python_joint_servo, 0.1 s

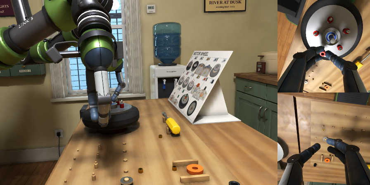R joints 15 0 115 -35 -94 -125, 447 -381 168, 0 0 -100, -20 98 0, 16, tips 0 -17 146, 12 16 147, -12 16 146. L joints -43 8 99 -34 -92 -117, 448 -51 134, -5 -3 -100, 90 43 -5, 3, tips 0 11 146, 12 -8 147, -12 -9 147. Torso joints 777. Base. Camera 486 -800 284, 7 98 -18, 100 -8 -4
right.servo_j([0.254, -0.005, 2.007, -0.614, -1.634, -2.183])
right.gripper.move(0.016)
right.move_thumb(0.000, -0.017, 0.146)
right.move_index(0.012, 0.016, 0.147)
right.move_middle(-0.012, 0.016, 0.146)
left.servo_j([-0.758, 0.148, 1.730, -0.596, -1.605, -2.039])
left.gripper.move(0.003)
left.move_thumb(0.000, 0.011, 0.146)
left.move_index(0.012, -0.008, 0.147)
left.move_middle(-0.012, -0.009, 0.147)
torso.move(0.777)
base.move(0.000, 0.000, 0.000)

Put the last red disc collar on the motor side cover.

right.move_thumb(0.000, -0.017, 0.145)
right.move_index(0.012, 0.017, 0.147)
left.servo_j([-0.758, 0.147, 1.721, -0.596, -1.595, -2.033])
left.gripper.move(0.000)
left.move_thumb(0.000, 0.008, 0.144)
left.move_index(0.012, -0.005, 0.145)
left.move_middle(-0.012, -0.007, 0.146)
